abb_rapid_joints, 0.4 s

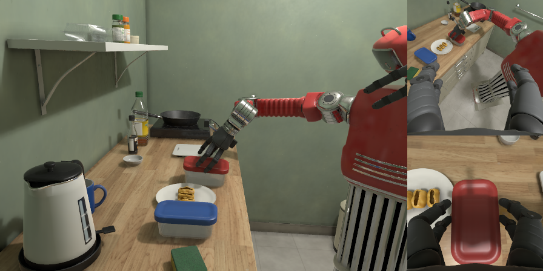R joints 46 78 -40 124 -131 99 -11, 459 -503 94, 35 -47 -81, -71 -70 10, 87, tips 18 -52 147, 18 52 146, -18 54 147, -18 -54 147. L joints 88 27 -31 90 -58 103 -108, 430 71 420, -25 -76 -60, -97 22 12, 126, tips 18 74 147, 18 -74 147, -18 -74 147, -18 74 147. Torso joints 437. Camera 1187 282 494, -65 -71 -27, -74 67 4
T_ROB_R: MoveAbsJ [46.2,78.4,-39.7,124.4,-131.0,99.5,-10.5], vmax, fine, tool0;
T_ROB_R: g_MoveTo 87.4;
T_ROB_R: Set_thumb [18.4,-51.8,146.6];
T_ROB_R: Set_index [18.4,51.6,146.5];
T_ROB_R: Set_middle [-18.4,54.2,146.5];
T_ROB_R: Set_ring [-18.4,-54.2,146.6];
T_ROB_L: MoveAbsJ [88.4,26.7,-31.3,89.6,-58.1,102.8,-108.0], vmax, fine, tool0;
T_ROB_L: g_MoveTo 126.1;
T_ROB_L: Set_thumb [18.4,74.0,146.6];
T_ROB_L: Set_index [18.4,-74.1,146.5];
T_ROB_L: Set_middle [-18.4,-74.1,146.5];
T_ROB_L: Set_ring [-18.4,74.1,146.5];
Set_torso [436.5];

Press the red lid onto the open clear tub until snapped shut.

T_ROB_R: MoveAbsJ [45.1,80.6,-39.2,123.6,-129.1,96.0,-10.6], vmax, fine, tool0;
T_ROB_R: g_MoveTo 87.6;
T_ROB_R: Set_thumb [18.4,-52.2,147.2];
T_ROB_R: Set_index [18.4,52.2,147.2];
T_ROB_R: Set_middle [-18.4,34.2,146.5];
T_ROB_R: Set_ring [-18.4,-34.2,145.6];
